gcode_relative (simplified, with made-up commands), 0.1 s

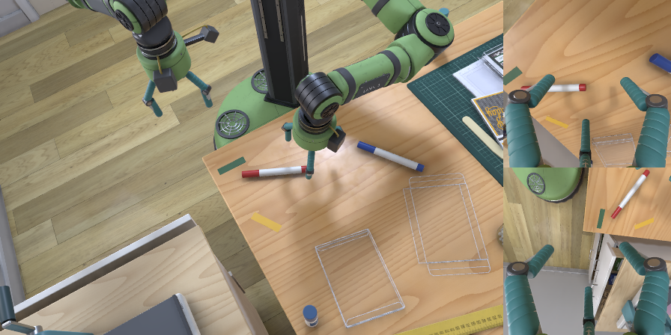R 477 68 974, 0 0 -100, 0 100 0, 102. L 422 305 801, -5 -13 -99, -73 68 -5, 102. Camera 873 503 1636, -39 -32 -87, -40 91 -16

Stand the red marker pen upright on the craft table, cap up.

T2 G91 G1 X7.9 Y-15.2 Z0.2 A1.1 B-0.4 C1.1 S102.0
